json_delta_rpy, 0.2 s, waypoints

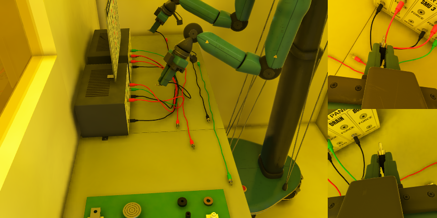R 539 -347 177, 55 -19 -82, -31 -95 2, 12. L 516 167 184, 54 23 -81, 37 -93 -2, 12. Base. Camera 561 1235 895, -3 -78 -62, -100 6 -2

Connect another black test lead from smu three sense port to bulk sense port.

{"right": {"position": {"x": 23.5, "y": -2.3, "z": -34.3}, "rotation": {"roll": 1.2, "pitch": 2.4, "yaw": 7.1}, "grip": 0.07}, "left": {"position": {"x": 33.3, "y": -17.4, "z": -34.9}, "rotation": {"roll": -1.1, "pitch": 2.5, "yaw": -8.3}, "grip": 0.07}}
